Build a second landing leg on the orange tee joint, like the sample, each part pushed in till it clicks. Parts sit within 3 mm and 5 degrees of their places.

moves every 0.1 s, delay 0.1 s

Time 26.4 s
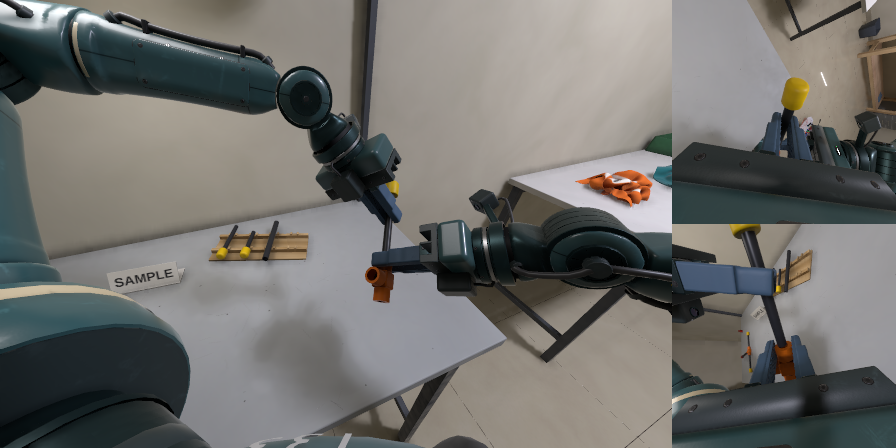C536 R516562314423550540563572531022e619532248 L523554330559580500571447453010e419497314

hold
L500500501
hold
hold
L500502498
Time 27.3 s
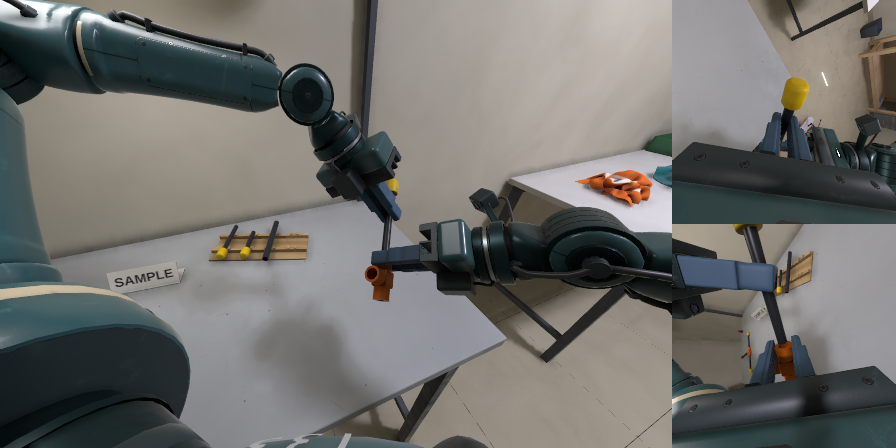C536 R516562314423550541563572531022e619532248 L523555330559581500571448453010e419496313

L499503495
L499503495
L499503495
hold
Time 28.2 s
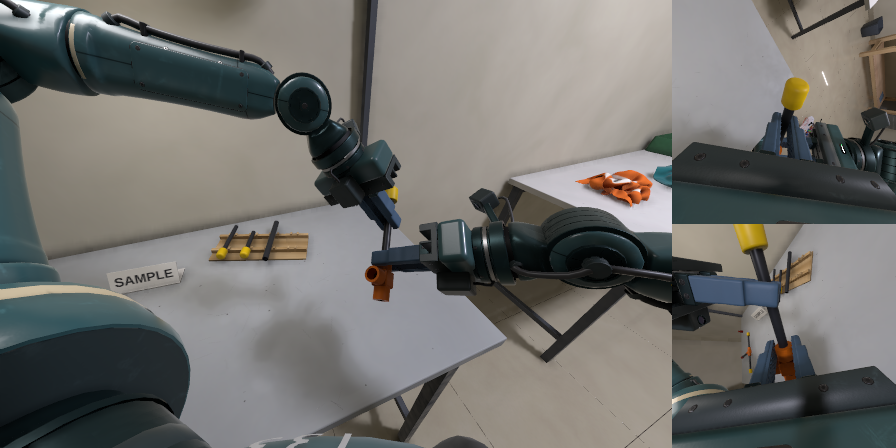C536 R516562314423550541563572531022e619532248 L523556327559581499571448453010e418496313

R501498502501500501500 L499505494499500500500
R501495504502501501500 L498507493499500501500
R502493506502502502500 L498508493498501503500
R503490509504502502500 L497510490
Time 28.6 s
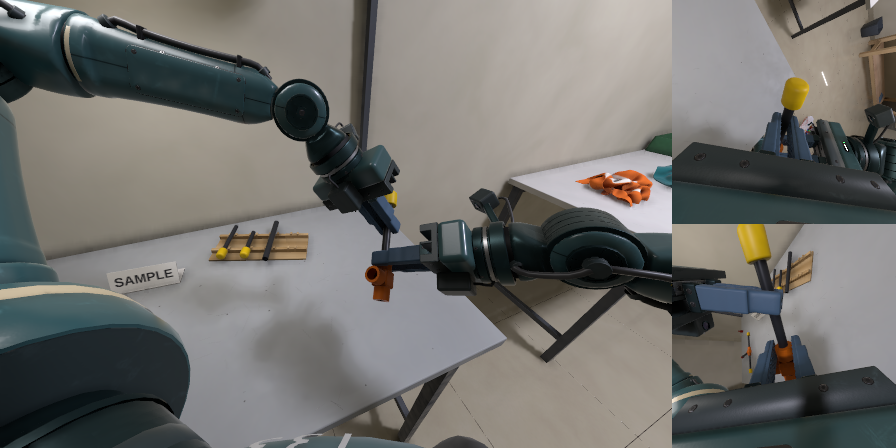C536 R516562314423549541562572531022e619533248 L522557326558581499572448454010e418496313

R504488512505503502500 L497512489497502504500
R505485513505503503500 L496514487
R505485514505503503500 L497515487497502504500
R505486513 L497514488
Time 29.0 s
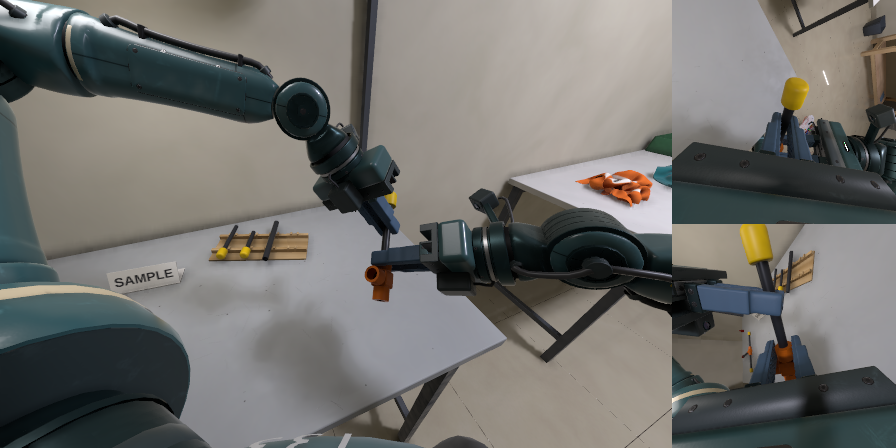C536 R516562314423549540562572531022e619533248 L522558326558581499572448455010e418496313

R504489510504503502500 L498510491498502503500
R503493507502502501500e499492499 L499506494500501501500
R502497504501502500500e501493498 L500503498501501500500
R501499501500501500500 L501500500501500499500
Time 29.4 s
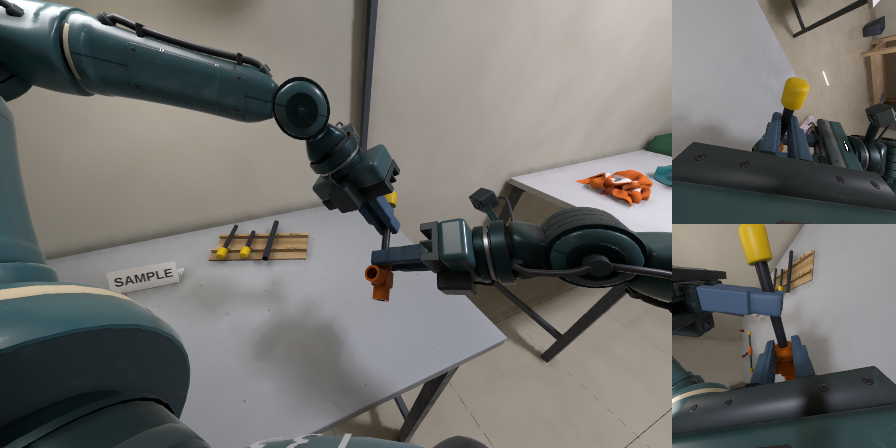C536 R516562314423549540562572531022e619532248 L522557326558581499572448454010e418496312

R500501499499500500500 L501498502501500499500
R500502498 L502498502501500499500
L501498502
hold
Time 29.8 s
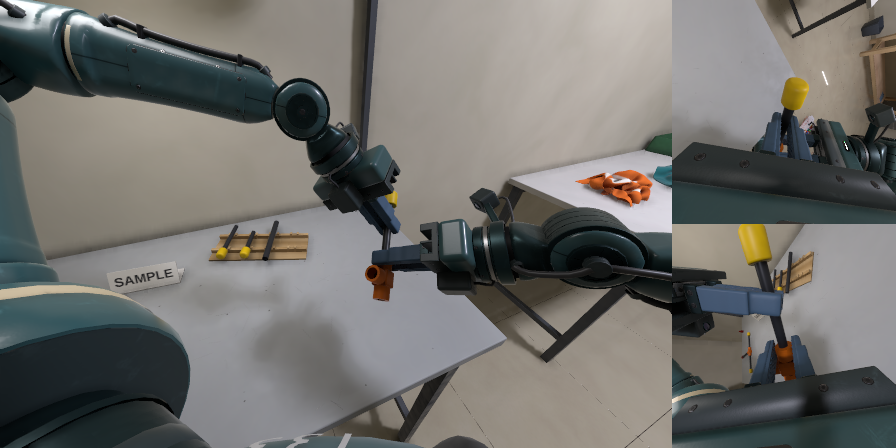C536 R516562314423549541562572531022e619532248 L522557326559581499571448453010e418496313

hold
L501498503501499499523
hold
R499501498499500500500 L500498501
hold
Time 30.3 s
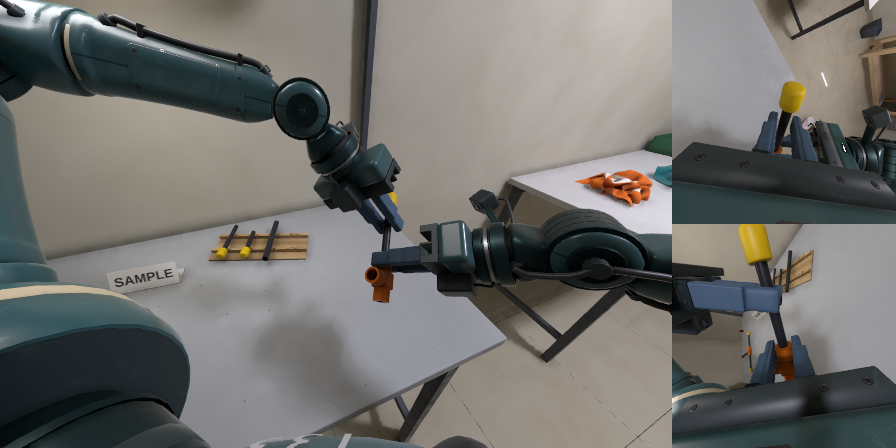C536 R516563314423550540562572530022e619532248 L523557326559581500571448454028e418496312

R500500500
hold
hold
hold
L498498500500500500503
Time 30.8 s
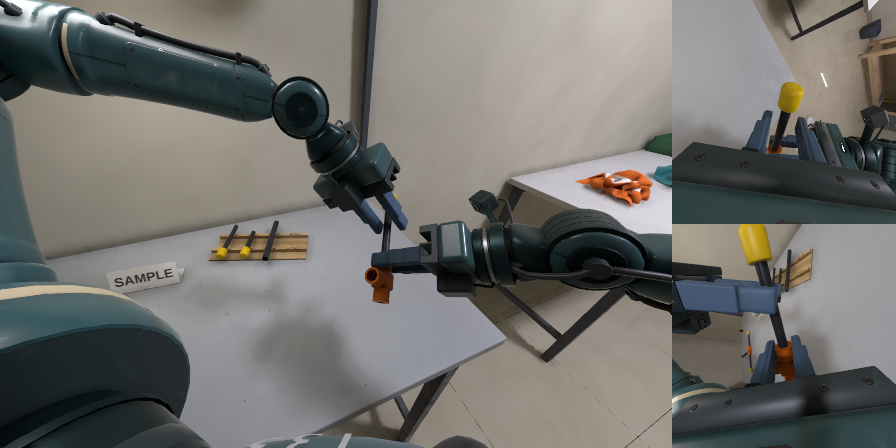C536 R516563313423550540562572530022e619532248 L523556326559580500571448454033e418496312

L495494500
L487486500
L476480502501501500500
R499500501498501501500 L463488508505506501500
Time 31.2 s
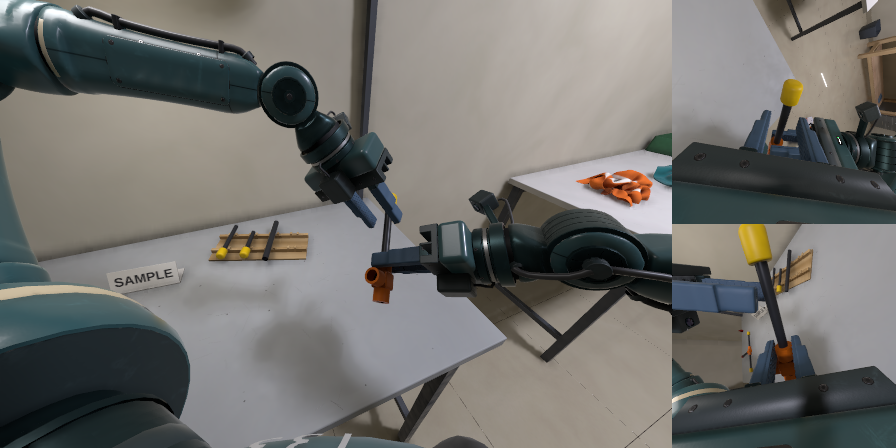C536 R516563313423550540562572530022e619532248 L516551327559580501571448453036e411498309

R499500503496502502500 L454502513509511503500
R498501505493505504500 L455516516515519506500
R498501507490507506500 L460524517520525509500
R498501508488508508500 L465526518522528510500
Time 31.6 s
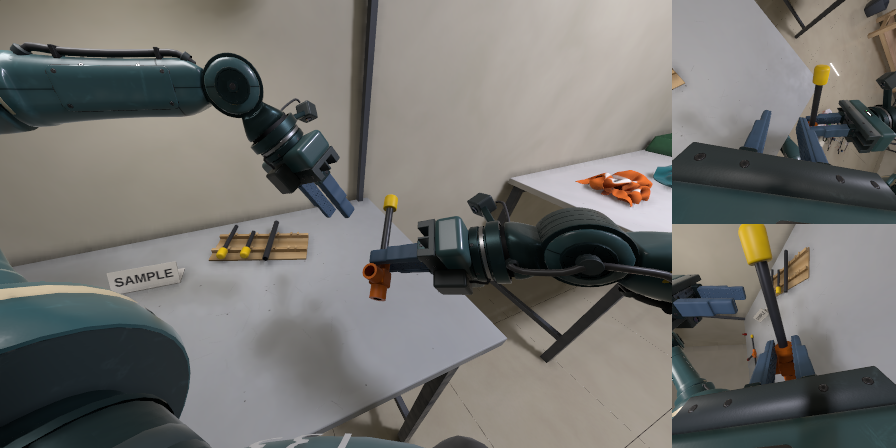C536 R516563316423549540560578518022e619532249 L498556333554584503558466426036e397511306

R497502508486508508500 L468526519521530510500
R497502509486508508500 L470525520520531511500
R497502509486508508500e497498505 L472523521520531512500
R497501509486509509500 L474520522519531512500
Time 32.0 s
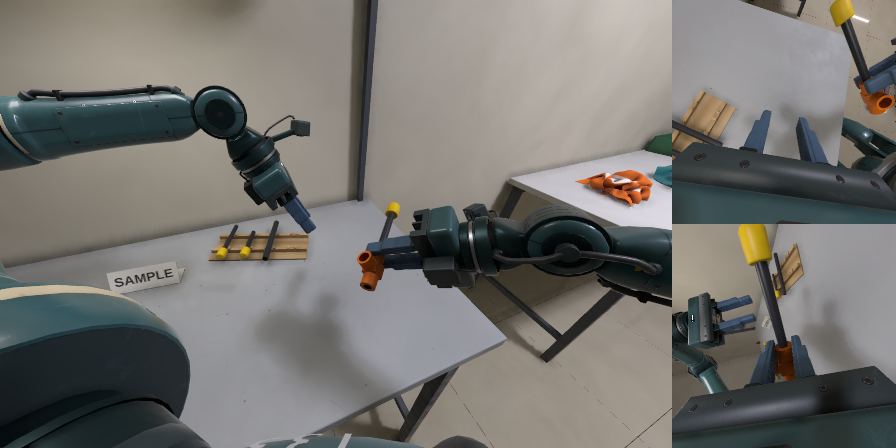C536 R515563319422548539551586497022e617533252 L486565341544589506524495403036e394518306

R497501509486509509500 L476519524518532512500
R497501510485509509500 L478518525517533512500
R497502510485509509500 L479516525515533512500
R497502510484509509500 L479514526514533513500
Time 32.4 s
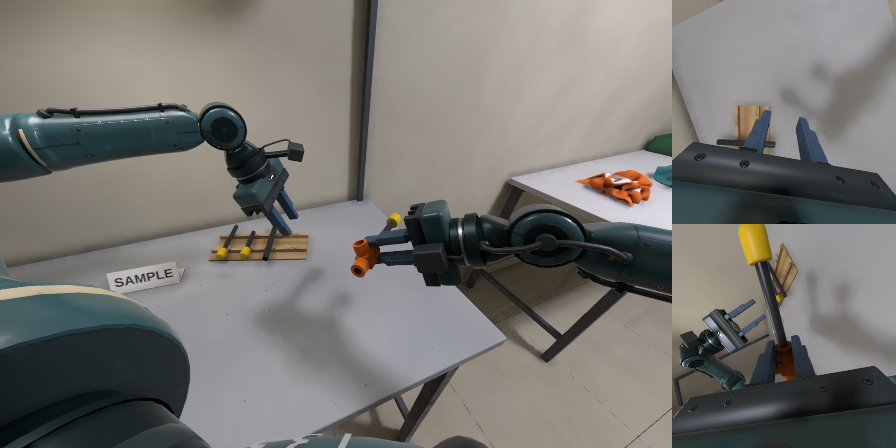C536 R513564324420546539535588467022e615532255 L474574353531594512468522408036e393522307

R497502510484509509500 L480514527514534514500
R497502510484509510500 L482514527512535514500e507499508
R497502510483509510500 L483513526511535514500
R496501511482509510500 L485513525510534514500
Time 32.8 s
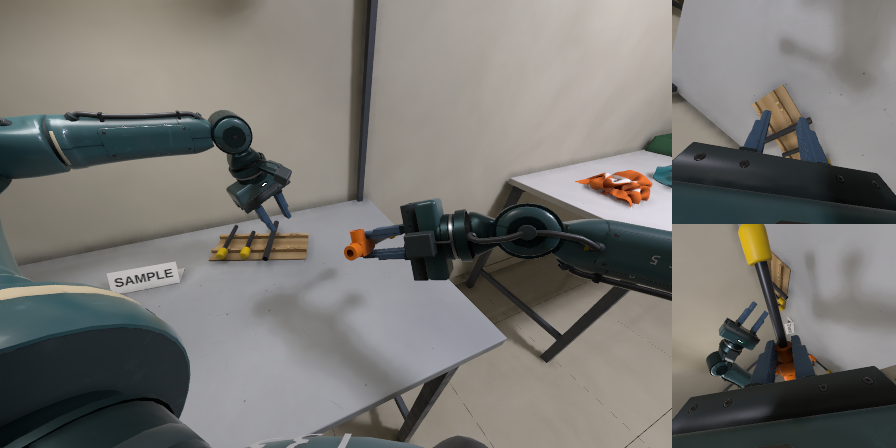C536 R511565328419544539516580442022e612534258 L466580364519597516422525442036e396521310

R496501511481510510500 L486513525509534515500
R497502512480510511500e492498508 L487516523508534515500
R496502513480510512500e492499508 L490518519506531514500
R496501512482510510500e494503507 L493521514504522510500
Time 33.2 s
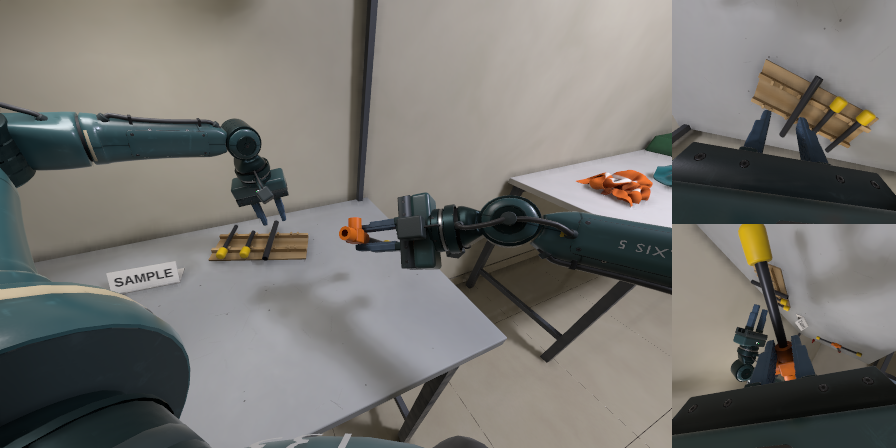C536 R510565333418542538496562422022e610533261 L461586374508598520402511485036e400519313

R497501508485508508500e495501505 L497522510502512505500
R499501504492504505500 L499516505501505502500
L500508502
R500499500500500500500 L500502500
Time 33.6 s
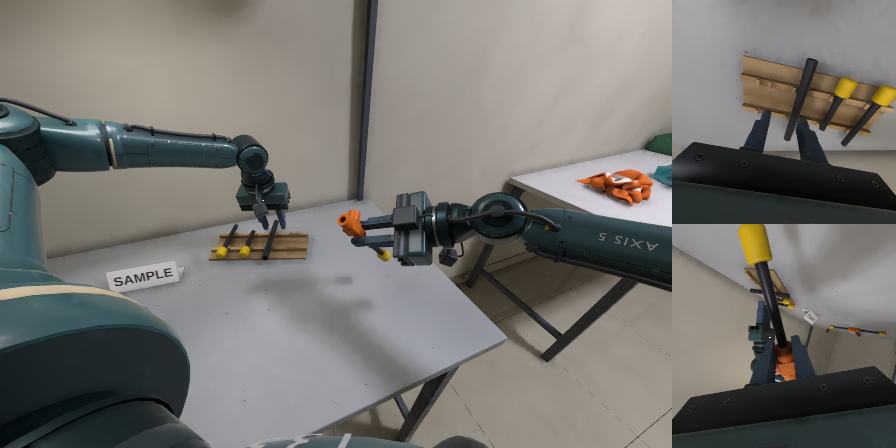C536 R509566336417541538483546413022e608534263 L460594377504598521400504502036e404520316

hold
L500500500
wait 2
L498501500
L495503500
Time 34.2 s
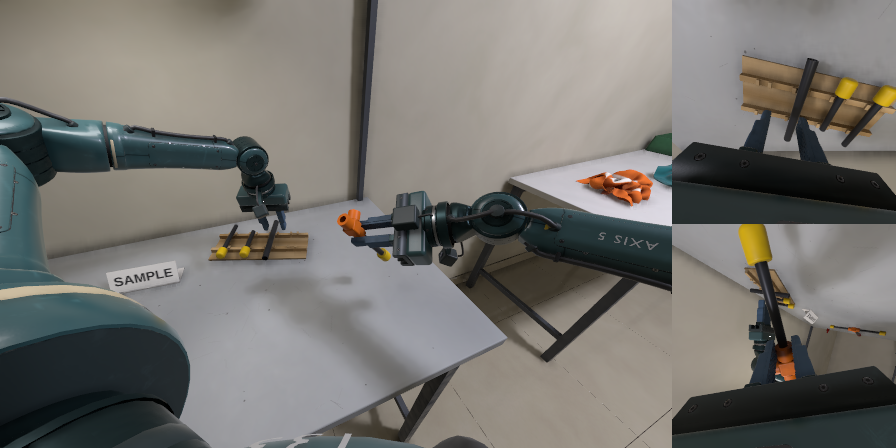C536 R509566336417541538483546413022e608534263 L459594377504598521400504501036e403520317

L489510500500498500500
L485518501500496499500
L490524503
L496525505500499500464
